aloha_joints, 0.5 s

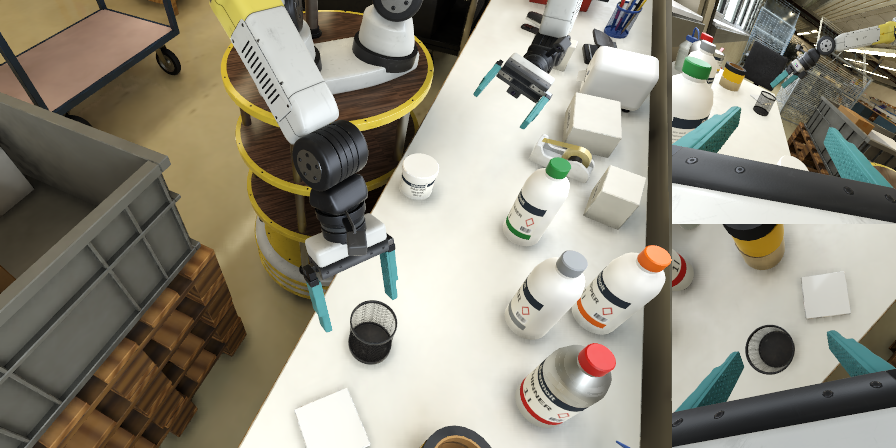R joints 22 42 25 94 137 -30 18, 737 -193 162, 38 6 -92, 16 -99 0, 110. L joints 55 39 -5 129 64 86 20, 422 260 223, 55 -83 -7, -79 -55 27, 110. Camera 1025 -338 773, -58 21 -78, 33 94 1
[0.967, 0.679, -0.088, 2.254, 1.117, 1.509, 0.345, 1.00, 0.381, 0.731, 0.444, 1.644, 2.397, -0.518, 0.311, 1.00]

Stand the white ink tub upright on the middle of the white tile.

[0.967, 0.678, -0.088, 2.254, 1.118, 1.509, 0.345, 1.00, 0.385, 0.542, 0.543, 1.959, 2.388, -0.444, 0.285, 1.00]
